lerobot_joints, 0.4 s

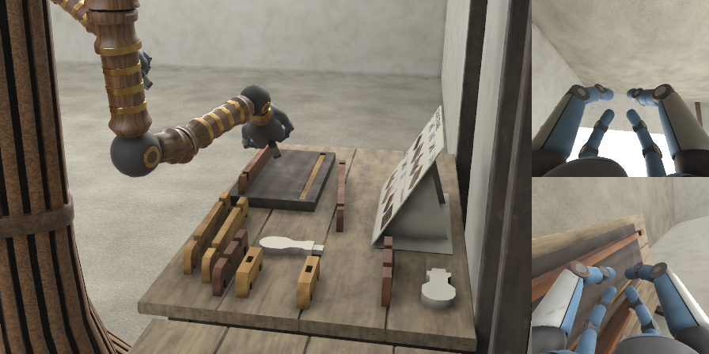R joints -93 2 65 101 24 -56 31, 608 175 918, 45 64 -62, 89 -28 35, 33, tips 0 -27 177, 26 -1 177, -1 26 177, -26 1 177. L joints 107 92 -145 136 -7 -78 90, 336 674 1036, 40 68 -61, -76 -13 -64, 41, tips 0 30 179, 30 0 178, 0 -30 179, -30 0 179. Torso joints 520. Base. Camera -210 -1655 1500, 38 87 -33, 92 -40 0
{"right_j1.pos": -93.0, "right_j2.pos": 2.1, "right_j3.pos": 64.6, "right_j4.pos": 100.6, "right_j5.pos": 23.9, "right_j6.pos": -55.6, "right_j7.pos": 30.6, "right_grip.pos": 17, "right_thumb_x.pos": 0.0, "right_thumb_y.pos": -26.6, "right_thumb_z.pos": 176.8, "right_index_x.pos": 25.6, "right_index_y.pos": -1.1, "right_index_z.pos": 177.0, "right_middle_x.pos": -1.0, "right_middle_y.pos": 25.9, "right_middle_z.pos": 177.1, "right_ring_x.pos": -26.1, "right_ring_y.pos": 1.4, "right_ring_z.pos": 177.1, "left_j1.pos": 106.7, "left_j2.pos": 91.5, "left_j3.pos": -145.0, "left_j4.pos": 136.3, "left_j5.pos": -6.9, "left_j6.pos": -78.4, "left_j7.pos": 90.4, "left_grip.pos": 21, "left_thumb_x.pos": 0.0, "left_thumb_y.pos": 30.2, "left_thumb_z.pos": 179.1, "left_index_x.pos": 30.1, "left_index_y.pos": 0.0, "left_index_z.pos": 178.5, "left_middle_x.pos": 0.0, "left_middle_y.pos": -30.3, "left_middle_z.pos": 178.5, "left_ring_x.pos": -30.3, "left_ring_y.pos": 0.0, "left_ring_z.pos": 178.5, "t1.pos": 520.2, "forward.pos": 0.0, "left.pos": 0.0, "turn_left.pos": 0.0}

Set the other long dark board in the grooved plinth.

{"right_j1.pos": -82.3, "right_j2.pos": 7.6, "right_j3.pos": 67.4, "right_j4.pos": 101.4, "right_j5.pos": 28.3, "right_j6.pos": -66.4, "right_j7.pos": 35.0, "right_grip.pos": 20, "right_thumb_x.pos": 0.0, "right_thumb_y.pos": -29.3, "right_thumb_z.pos": 178.2, "right_index_x.pos": 29.1, "right_index_y.pos": -0.1, "right_index_z.pos": 178.5, "right_middle_x.pos": -0.3, "right_middle_y.pos": 29.3, "right_middle_z.pos": 178.8, "right_ring_x.pos": -29.2, "right_ring_y.pos": 0.5, "right_ring_z.pos": 178.8, "left_j1.pos": 106.7, "left_j2.pos": 91.5, "left_j3.pos": -145.0, "left_j4.pos": 136.3, "left_j5.pos": -6.9, "left_j6.pos": -78.4, "left_j7.pos": 90.4, "left_grip.pos": 21, "left_thumb_x.pos": 0.0, "left_thumb_y.pos": 31.1, "left_thumb_z.pos": 178.7, "left_index_x.pos": 30.5, "left_index_y.pos": 0.0, "left_index_z.pos": 178.6, "left_middle_x.pos": 0.0, "left_middle_y.pos": -30.6, "left_middle_z.pos": 178.7, "left_ring_x.pos": -30.9, "left_ring_y.pos": 0.0, "left_ring_z.pos": 178.6, "t1.pos": 520.5, "forward.pos": -0.3, "left.pos": 0.0, "turn_left.pos": 0.0}
